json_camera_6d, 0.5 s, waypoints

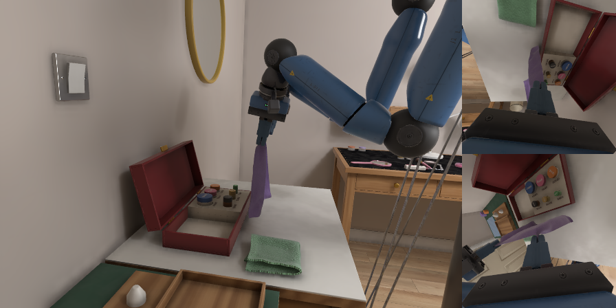R 128 -82 1024, -31 88 -36, 28 45 85, 2. L 83 -39 816, -14 85 52, -96 -25 15, 2. Base. Camera 404, 3 -98 -21
{"right": {"position": [0.128, -0.082, 1.024], "rotation": [-0.909, -0.158, 0.387, 0.282, 0.450, 0.847], "gripper": 0.002}, "left": {"position": [0.083, -0.039, 0.816], "rotation": [-0.255, 0.472, -0.844, -0.957, -0.250, 0.150], "gripper": 0.002}, "base": [0.000, 0.000, 0.000]}

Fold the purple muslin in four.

{"right": {"position": [0.128, -0.082, 1.024], "rotation": [-0.909, -0.159, 0.386, 0.282, 0.450, 0.848], "gripper": 0.000}, "left": {"position": [0.083, -0.039, 0.816], "rotation": [-0.256, 0.472, -0.844, -0.956, -0.251, 0.150], "gripper": 0.000}, "base": [0.000, 0.000, 0.000]}
